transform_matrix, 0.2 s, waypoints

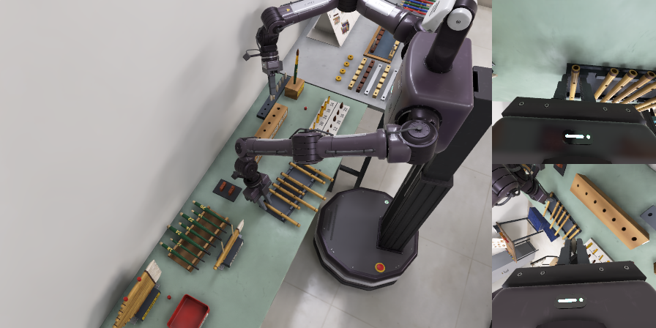R 554 -93 1049, -25 55 -79, 36 -71 -61, 10. L 487 267 805, -41 16 -90, -36 -93 0, 22. Base. Camera 331 986 2220, 17 -52 -84, -96 -27 -3
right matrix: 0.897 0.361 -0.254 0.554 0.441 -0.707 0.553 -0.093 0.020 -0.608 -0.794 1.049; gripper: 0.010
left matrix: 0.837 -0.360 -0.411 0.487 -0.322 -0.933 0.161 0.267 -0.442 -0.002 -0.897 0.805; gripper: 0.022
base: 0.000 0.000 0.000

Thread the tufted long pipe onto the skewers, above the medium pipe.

right matrix: 0.897 0.361 -0.255 0.554 0.441 -0.707 0.552 -0.093 0.019 -0.608 -0.794 1.049; gripper: 0.000
left matrix: 0.837 -0.360 -0.413 0.487 -0.322 -0.933 0.160 0.266 -0.443 -0.001 -0.897 0.806; gripper: 0.000
